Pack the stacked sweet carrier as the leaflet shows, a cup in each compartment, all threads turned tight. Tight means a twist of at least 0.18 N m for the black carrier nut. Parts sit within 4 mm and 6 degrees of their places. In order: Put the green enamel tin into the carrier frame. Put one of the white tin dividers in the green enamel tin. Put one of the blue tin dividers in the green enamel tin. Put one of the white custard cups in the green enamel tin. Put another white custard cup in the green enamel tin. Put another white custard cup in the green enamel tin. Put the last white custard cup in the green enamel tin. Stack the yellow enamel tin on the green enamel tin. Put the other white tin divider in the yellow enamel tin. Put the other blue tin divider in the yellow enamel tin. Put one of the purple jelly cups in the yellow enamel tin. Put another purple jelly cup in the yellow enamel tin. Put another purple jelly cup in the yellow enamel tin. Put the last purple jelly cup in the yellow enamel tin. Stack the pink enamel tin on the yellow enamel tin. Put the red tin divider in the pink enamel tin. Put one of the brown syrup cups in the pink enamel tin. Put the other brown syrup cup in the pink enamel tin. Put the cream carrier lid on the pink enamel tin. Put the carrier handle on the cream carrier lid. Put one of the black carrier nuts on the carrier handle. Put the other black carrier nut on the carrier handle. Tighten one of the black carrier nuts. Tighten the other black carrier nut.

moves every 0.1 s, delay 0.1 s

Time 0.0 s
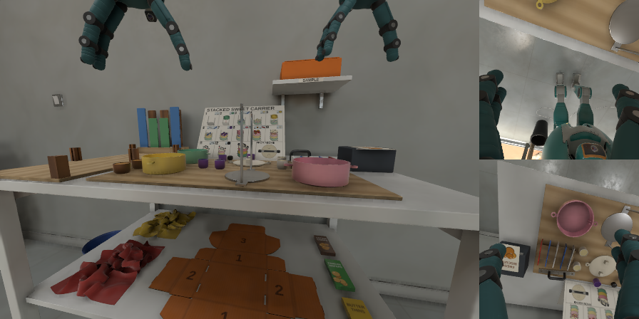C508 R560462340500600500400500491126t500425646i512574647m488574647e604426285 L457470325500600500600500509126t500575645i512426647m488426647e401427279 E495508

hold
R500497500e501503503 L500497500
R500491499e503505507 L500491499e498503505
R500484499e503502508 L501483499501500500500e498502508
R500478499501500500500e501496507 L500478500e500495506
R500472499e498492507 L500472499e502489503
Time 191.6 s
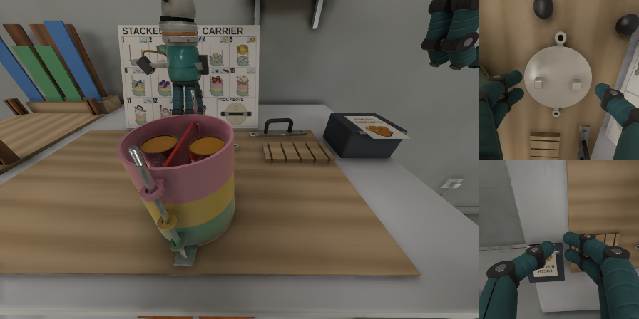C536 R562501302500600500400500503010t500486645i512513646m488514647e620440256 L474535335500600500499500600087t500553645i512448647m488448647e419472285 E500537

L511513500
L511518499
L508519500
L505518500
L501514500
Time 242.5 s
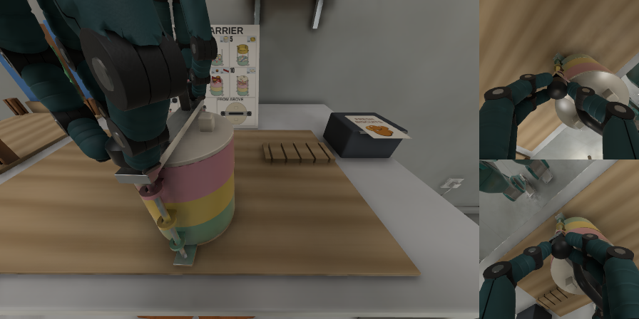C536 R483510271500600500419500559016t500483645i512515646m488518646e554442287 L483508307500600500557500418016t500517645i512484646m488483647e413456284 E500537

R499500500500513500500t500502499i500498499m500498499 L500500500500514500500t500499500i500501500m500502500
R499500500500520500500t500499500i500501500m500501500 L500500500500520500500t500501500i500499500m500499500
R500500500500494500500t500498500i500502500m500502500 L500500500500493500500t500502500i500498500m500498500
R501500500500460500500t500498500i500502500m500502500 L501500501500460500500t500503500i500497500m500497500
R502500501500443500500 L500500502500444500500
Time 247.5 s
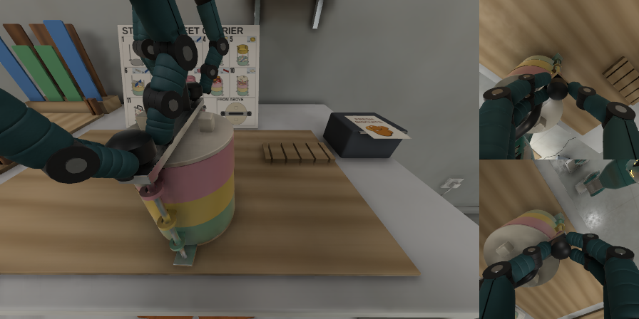C536 R483510272500600500451500413017t500483645i512515646m488519646e556449289 L483509308500600500575500566020t500519645i512482646m488480647e413454284 E500537

R500499499500556500500t500509497m500491498e499490498 L502500499500556500500t500488495i500509497m500510496
R499499499500559500500t500510496i500494498m500490497 L501500498500559500500i500507498m500509497
R499500499500560500500 L501499498500560500500t500489496m500510497
R499500499500560500500t500510496 L501499498500560500500t500488496i500506498
R499499500500559500500t500511496i500494498m500489497e499490498 L500499498500559500500
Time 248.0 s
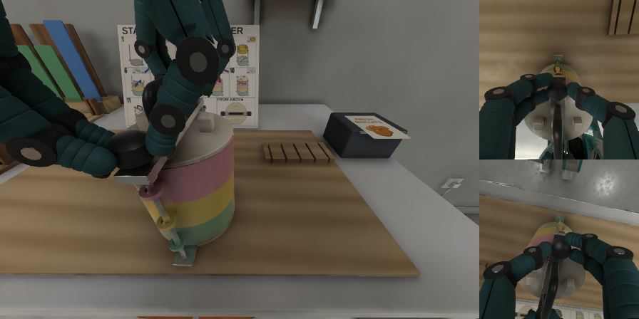C536 R483510271500600500401500487016t500484645i512514645m488519646e555446288 L483509308500600500598500479016t500517645i512485646m488482646e413456284 E500537

R499499500500555500500 L499499498500555500500t500489496m500509497
R499500500500535500500 L499499499500535500500t500490496
R500500500500513500500 Lt500491497i500505499m500508498
Rt500509497i500495499m500490497 Lt500492497i500504499
Rm500491497 Lm500507498
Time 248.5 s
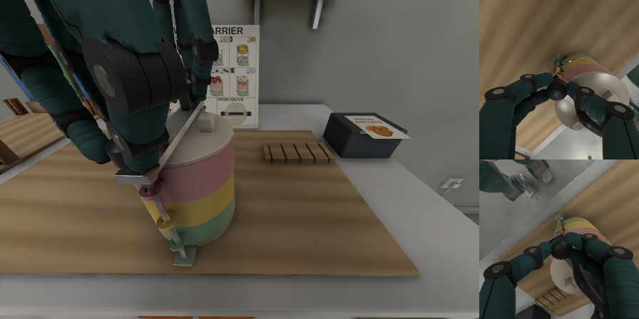C536 R483510271500600500419500559016t500484645i512514645m488518646e554443287 L484509308500600500557500418016t500516645i512485646m488482646e413457284 E500537

R500500500499502500500t500506498i500497499m500493498 L499500500500502500500t500494498i500503499m500505498
R500500500499514500500t500502499i500499499m500498499 L499500500500514500500t500498499i500501499m500502499
R500500500500520500500t500499500i500501500m500501500 L499500499500520500500t500501500i500499500m500499500
R501500500500493500500t500498500i500502500m500502500 L499500500500493500500t500502500i500498500m500498500
R501500501500460500500t500498500i500502500m500502500e501503501 L499500501500459500500t500503500i500497500m500497500
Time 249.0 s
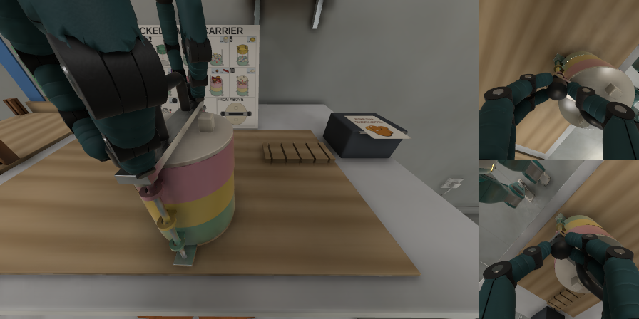C536 R482510271500600500430500572018t500483645i512515646m488520647e554442287 L483509307500600500542500409018t500518645i512484646m488481647e413457284 E500537

R501500501500444500500 L500500502499443500500t500502500e501494500
R501500501500441500500m500500499 L500499502500441500500m500499500
R501500500500441500500m500499500 L500499501500441500500t500501500i500498500
R501500501501441500500t500499500i500501500 L499501501500441500500t500501500m500501500
R500500501501440500500 L499500501500441500500
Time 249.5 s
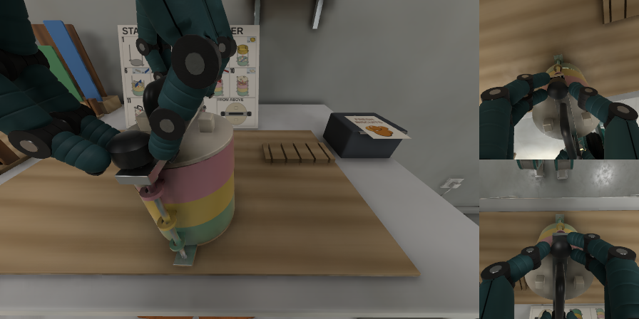C536 R483510272500600499401500485021t500481645i512517646m488521646e555446288 L483509308500600500598500481023t500520645i512481646m488479647e413455284 E500537

R500500501500444499500i500501500 L499499501500445500500t500501500
R500500501500465500500t500499500i500501500 L499500500500465500500
Li500499501
Ri500501500 L500500500500498500500
hold
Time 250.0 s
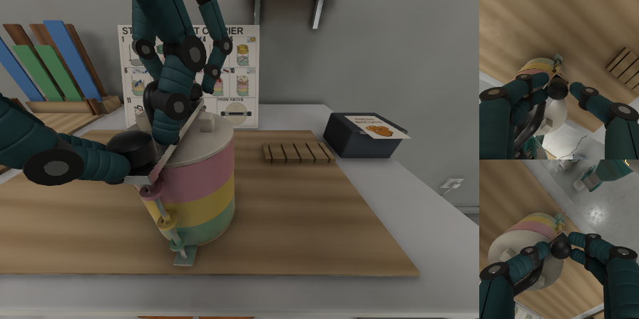C536 R483510272500600500438500421023t500479645i512519646m488520647e556450289 L483509308500600500584500554024t500521645i512480646m488479647e412454284 E500537

R500500500500498499500t500504500i500497501m500496500 L500500500500498500500t500496500i500504500m500504500
R500500500500486499500t500506498i500497499m500495498e499497500 L500500500500487500500t500496499i500503499m500503499
R500500500500480500500t500514495i500490497m500489496 L500500500500480500500t500488496i500510497m500509497
R500500500500507500500t500515493i500489495m500488495 L501500500500506500500t500481492i500515494m500516494
R500499499500540500500t500513495i500491497 L501500500500540500500t500488495i500509497m500511496
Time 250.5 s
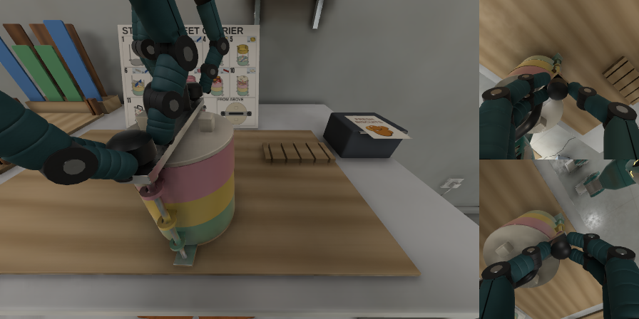C536 R483510272501600500452500412018t500482645i512516646m488518646e555449289 L483509308500600500574500567019t500518645i512483646m488481646e412454284 E500537

R500499499500556500500t500510496i500495498m500491497 L501499499500557500500t500491497i500506498m500510497
R499499499500559500500t500508497i500497499m500492498e500490498 L501499499500559500500t500492497i500504499
R499499499500559500500 L501499499500559500500
R499499499500559500500i500496499 L501499498500560500500t500492497m500509498
R499499499500560500500t500508497 L500500498500560500500
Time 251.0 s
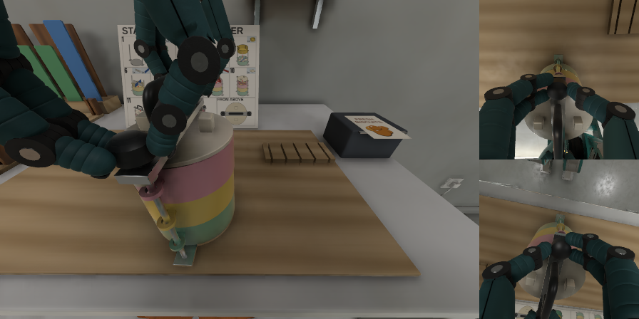C536 R483510271500600499400500498017t500483644i512515645m488518646e555445288 L483509308500600500595500468016t500517645i512485645m488482646e413456284 E500537

R499499500500556500500 L500500498500555500500
R499500500500535500500 L500499499500534499500t500493498i500504499m500508498
Rt500510497i500494498m500490497 L500500500500513499500t500494498i500503499
R500499500500502500500t500511496i500493498m500489497 L500500500m500507498
Rt500509497i500495499m500491497 Lt500494498
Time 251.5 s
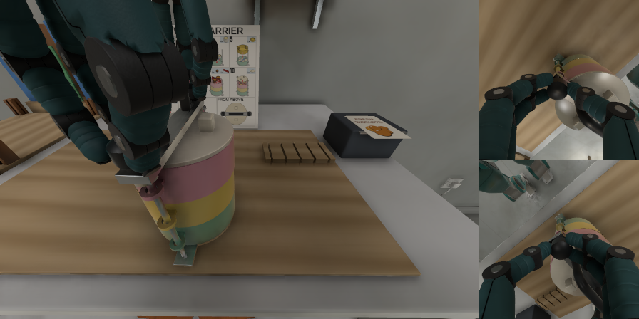C536 R483510271500600499419500559016t500483644i512515645m488518646e554443287 L483509308500600500556500417016t500517645i512485646m488482647e413457284 E500537

Rt500508497i500496499m500492497 Lt500495498i500502499m500506498
R501500500500502500500t500506498i500497499m500494498 L500500500500502500500t500496499m500505499
R500500500500514500500t500502499i500499499m500498499e500494499 L500500499500513500500t500499500i500501500m500502500
R500500500500520500500t500499500i500501500m500501500 L500500499500519500500t500501500i500499500m500499500
R501500500500493500500t500498500i500502500m500502500 L500500500500493500500t500502500i500498500m500498500e500496500
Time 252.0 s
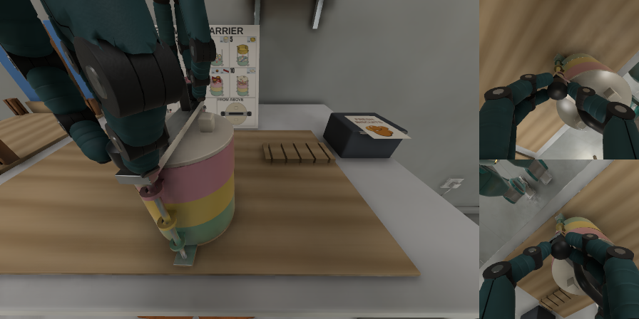C536 R483510271500600500425500566017t500483645i512515646m488518646e554442287 L483509307500600500549500413017t500517645i512485646m488481647e413457284 E500537

R501499500500460500500t500498500i500502500 L500500501500460500500t500502500i500498500m500498500
R502500501500444500500 L500500501500444500500i500498500
R501500501500441500500 L500500502500441500500
R501500501501441500500e500506501 L499500502500441500500
R501500501501440500500 L499499501500441500500t500501500i500499500
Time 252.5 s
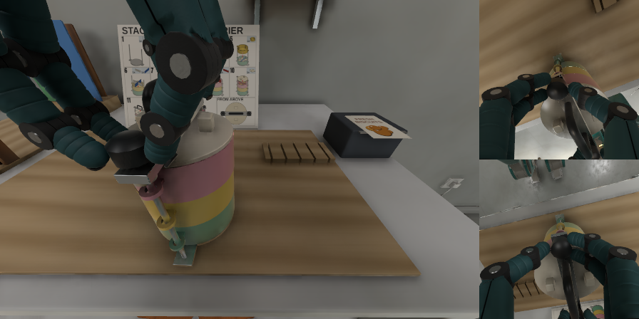C536 R483510272500600499400500507022t500480645i512518646m488520647e555446288 L483509308500600500592500460021t500520645i512482646m488479647e413456284 E500537

R501500501500440499500 L499499500500441500500
R500500501500445499500 L499500501500445500500t500501500i500498501
R500500501500466500500 L499500501500465500500t500501500
R500500500500488500500i500501500 L500500500
R500500500500498500500t500499500 L500500500500498500500t500501500i500499500
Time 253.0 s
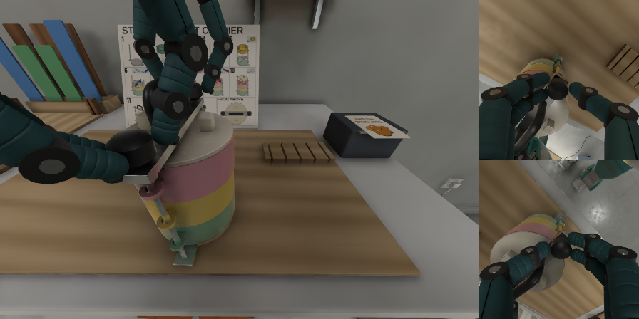C536 R483510272500600500437500423022t500480645i512518646m488521646e555449289 L483509308500600500585500552023t500521645i512481646m488479647e413454284 E500537

hold
R500500500500498500500t500503501i500498501m500496500 L500500500500498500500t500496500i500504500m500505499
R500500500500486500500t500503499i500499500m500497499 L500500500500487500500t500494498i500505499m500506498
R500500500500480500500t500511496i500492498m500491497 L500500500500480500500t500497500i500503500m500504499e500495499
R500500500500507500500t500513495i500491497m500490497 L500500500500507500500t500497499i500502499m500504499
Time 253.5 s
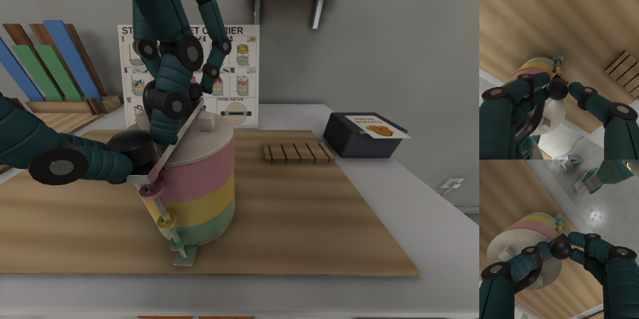C536 R483510272500600500449500414020t500482645i512518646m488519646e555450289 L483509308500600500577500564019t500518645i512483646m488481647e413454284 E500537

R500500499500540500500t500511496m500491497e500491499 L501499500500540500500t500494498i500504498m500506498
R500500498500556500500t500509497i500496499 L501500499500556500500t500495498i500503499m500505498
R499499498500559500500t500508497m500492498 L501500499500559500500t500495498m500505498
R499499499500559500500 L501500499500559500500t500494498i500503499m500506498
R499500499500559500500t500510496i500495498m500491497 L501500499500559500500t500493497i500504498m500507498
